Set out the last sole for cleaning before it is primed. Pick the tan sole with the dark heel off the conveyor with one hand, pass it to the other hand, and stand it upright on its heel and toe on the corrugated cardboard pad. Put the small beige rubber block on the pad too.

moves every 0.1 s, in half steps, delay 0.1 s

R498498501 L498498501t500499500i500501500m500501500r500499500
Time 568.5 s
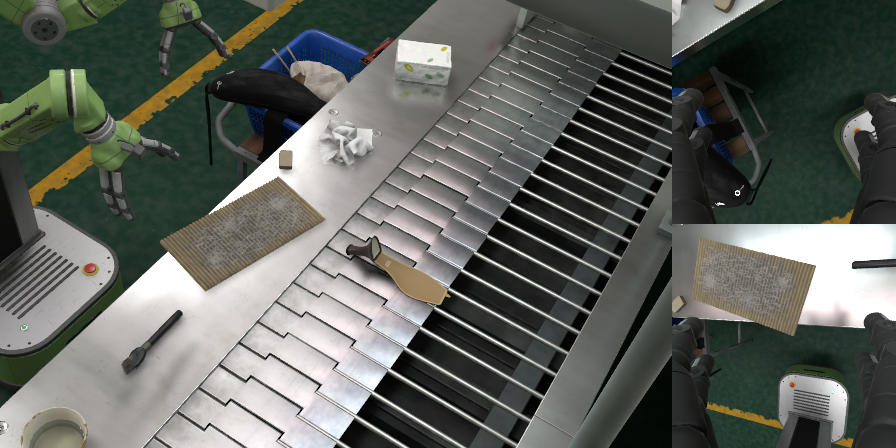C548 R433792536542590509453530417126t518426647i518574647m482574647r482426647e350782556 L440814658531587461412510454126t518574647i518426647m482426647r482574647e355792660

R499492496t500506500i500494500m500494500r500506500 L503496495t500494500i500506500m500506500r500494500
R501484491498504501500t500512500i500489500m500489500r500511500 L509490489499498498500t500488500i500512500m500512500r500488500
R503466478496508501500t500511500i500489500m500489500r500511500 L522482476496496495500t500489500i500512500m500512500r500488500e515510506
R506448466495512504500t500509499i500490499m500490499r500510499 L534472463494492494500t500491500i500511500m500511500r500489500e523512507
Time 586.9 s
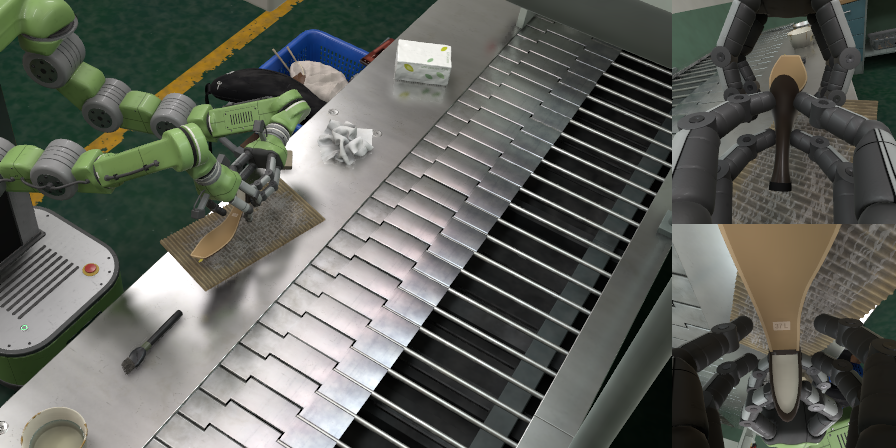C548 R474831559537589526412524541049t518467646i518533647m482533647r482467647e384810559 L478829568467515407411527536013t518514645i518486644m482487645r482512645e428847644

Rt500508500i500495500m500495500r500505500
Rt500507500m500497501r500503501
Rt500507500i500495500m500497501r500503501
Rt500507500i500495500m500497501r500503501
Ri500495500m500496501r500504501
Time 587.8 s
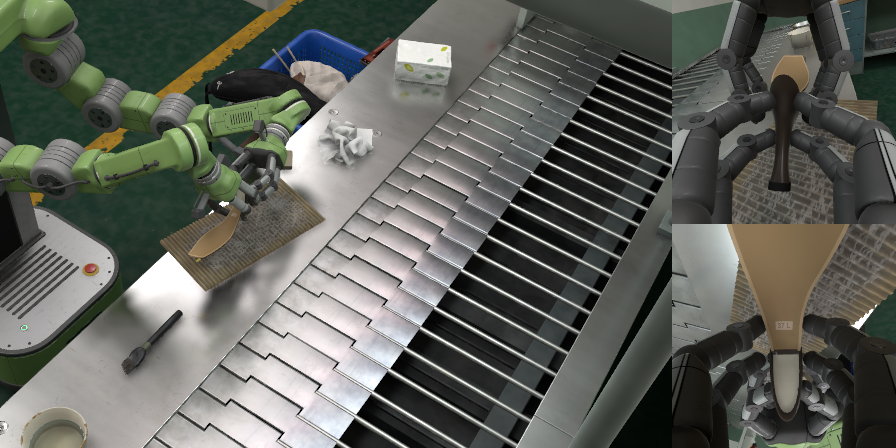C548 R474831559537589526412524541026t518480647i518522647m482524648r482476648e384810559 L478829568467515407411527536013t518514645i518486644m482487645r482512645e428847644

Rt500506500i500495500m500495500r500505500
Rt500505498i500494499m500494499r500506499
Rt500503497i500493498m500494499r500506499
Rt500500497i500492498m500494499r500506499 Lt500494497i500508497m500514494r500489496
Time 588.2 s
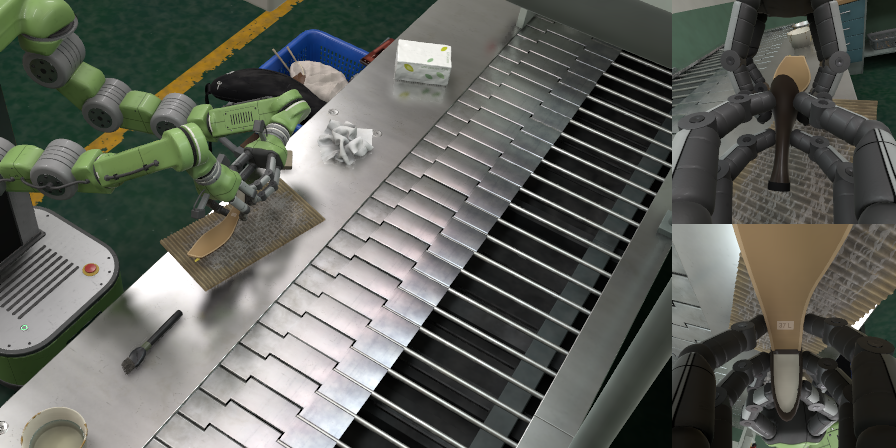C548 R474831559537589526412524541024t518482647i518522647m482520648r482482648e384810559 L478829568467515407411527536012t518514645i518486644m482487645r482512645e428846644

Rt500500497i500492498r500505499 Lt500498499i500503499m500505498r500496499
Rr500506499 Lt500501500i500499500m500499500r500501500
Lt500501500i500498500m500499500r500501500
Lt500502500i500498500m500499500r500502500
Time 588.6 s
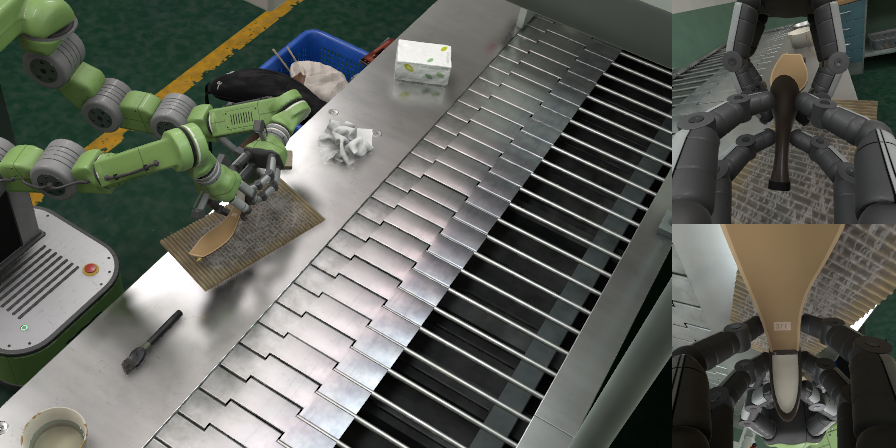C548 R474831559537589526412524541025t518478645i518519647m482518648r482483648e384810559 L478829568467515407411527536015t518516645i518485644m482485646r482513646e428846644

Lt500502500i500498500m500498500r500502500
Lt500506500i500493501m500493500r500508500
Lt500513501i500487501m500486500r500515500
Lt500518502i500482502m500482501r500519501
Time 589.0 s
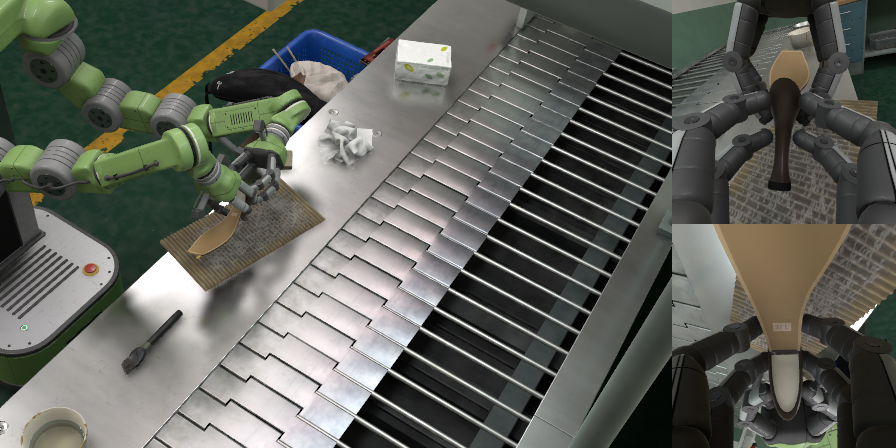C548 R474831559537589526412524541025t518478645i518519647m482519648r482482648e384810559 L478829568467515407411527536024t518521645i518480645m482481646r482518646e428847644

Lt500519502i500480502m500480501r500520501
Lt500520501i500479501m500480501r500520501
Lt500515500i500487500m500486500r500514500
Lt500506500
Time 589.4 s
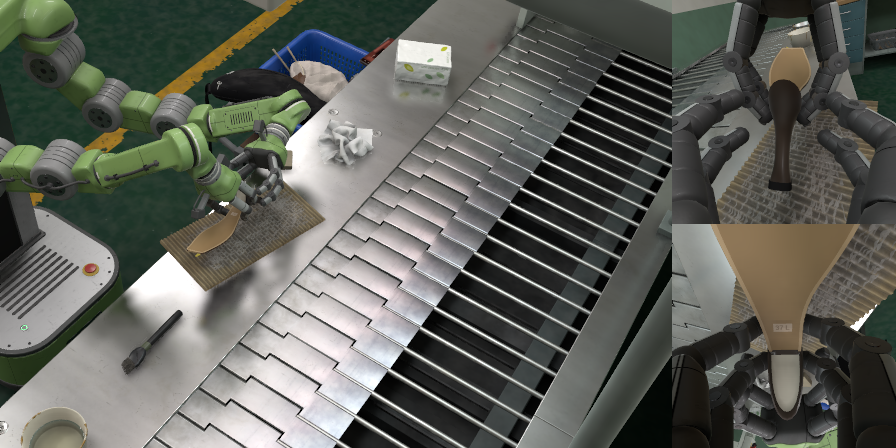C548 R474831559537589526412524541025t518478645i518519647m482519648r482482648e384810559 L478829568467515407411527536072t518545647i518457647m482458647r482542647e428847644

hold
Rt500504502i500501499 Lt500499500
L498498501
Rt500504502i500501499
